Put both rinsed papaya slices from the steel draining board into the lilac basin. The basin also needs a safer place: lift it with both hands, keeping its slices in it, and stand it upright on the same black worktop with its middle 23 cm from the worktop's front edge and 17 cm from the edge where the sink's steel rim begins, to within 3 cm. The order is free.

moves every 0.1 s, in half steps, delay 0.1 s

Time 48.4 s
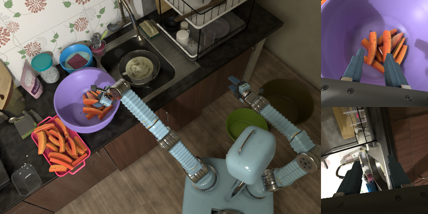C561 R576815459457536583515593468050e645794342 L406799426436574519529500596040e493800370

L595462463499514496500
L599472464497516496500e551478427
L599476464497516496500e551482429
L595478465499516496500e544488436
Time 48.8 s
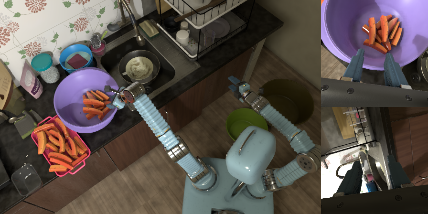C561 R576815458457536583515593468050e645794342 L424793419439575524538501593040e501796358

L576482473499514496500
L555486479499510496500
L530492488
hold
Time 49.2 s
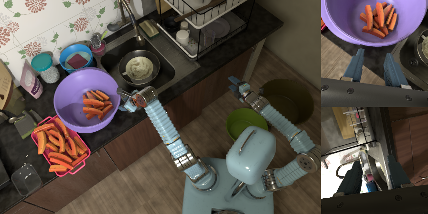C561 R576815458457535583515593468050e645794342 L438790414442576529546500589040e509795346

hold
hold
hold
hold
